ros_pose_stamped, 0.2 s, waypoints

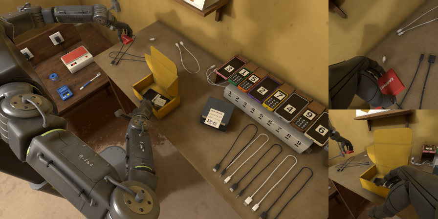R 345 -148 993, -10 70 -70, 98 17 3, 58, tips 13 4 105, 18 74 105, 3 74 105, -11 75 102, -23 73 92. L 581 295 964, -6 -3 -100, -100 -5 6, 45, tips 13 -10 105, 18 -67 105, 4 -67 106, -11 -67 102, -23 -63 92. Base. Camera 193 -600 1668, 29 46 -84, 76 -64 -9
right_pose: {position: {x: 0.3450, y: -0.1476, z: 0.9934}, orientation: {x: -0.588, y: -0.711, z: -0.259, w: 0.285}}
right_gripper: {position: 0.0576}
right_thumb: {thumb_x: 0.0131, thumb_y: 0.0039, thumb_z: 0.1047}
right_index: {index_x: 0.0177, index_y: 0.0739, index_z: 0.1053}
right_middle: {middle_x: 0.0034, middle_y: 0.0741, middle_z: 0.1052}
right_ring: {ring_x: -0.0107, ring_y: 0.0747, ring_z: 0.1023}
right_little: {little_x: -0.0227, little_y: 0.0730, little_z: 0.0923}
left_pose: {position: {x: 0.5807, y: 0.2952, z: 0.9644}, orientation: {x: 0.725, y: -0.688, z: -0.010, w: 0.032}}
left_gripper: {position: 0.0447}
left_thumb: {thumb_x: 0.0130, thumb_y: -0.0099, thumb_z: 0.1046}
left_index: {index_x: 0.0181, index_y: -0.0670, index_z: 0.1053}
left_middle: {middle_x: 0.0036, middle_y: -0.0673, middle_z: 0.1058}
left_ring: {ring_x: -0.0112, ring_y: -0.0674, ring_z: 0.1016}
left_little: {little_x: -0.0231, little_y: -0.0627, little_z: 0.0918}
base: {forward: 0.0000, left: 0.0000, turn_left: 0.000}

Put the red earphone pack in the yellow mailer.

right_pose: {position: {x: 0.3449, y: -0.1478, z: 0.9935}, orientation: {x: -0.588, y: -0.711, z: -0.259, w: 0.285}}
right_gripper: {position: 0.0577}
right_thumb: {thumb_x: 0.0131, thumb_y: 0.0034, thumb_z: 0.1047}
right_index: {index_x: 0.0176, index_y: 0.0741, index_z: 0.1053}
right_middle: {middle_x: 0.0034, middle_y: 0.0743, middle_z: 0.1053}
right_ring: {ring_x: -0.0107, ring_y: 0.0742, ring_z: 0.1022}
right_little: {little_x: -0.0235, little_y: 0.0760, little_z: 0.0911}
left_pose: {position: {x: 0.5375, y: 0.2356, z: 0.9694}, orientation: {x: 0.741, y: -0.666, z: -0.023, w: 0.079}}
left_gripper: {position: 0.0297}
left_thumb: {thumb_x: 0.0128, thumb_y: -0.0255, thumb_z: 0.1026}
left_index: {index_x: 0.0178, index_y: -0.0575, index_z: 0.1043}
left_middle: {middle_x: 0.0038, middle_y: -0.0623, middle_z: 0.1052}
left_ring: {ring_x: -0.0113, ring_y: -0.0655, ring_z: 0.1013}
left_little: {little_x: -0.0232, little_y: -0.0628, little_z: 0.0918}
base: {forward: 0.0001, left: -0.0002, turn_left: 0.000}
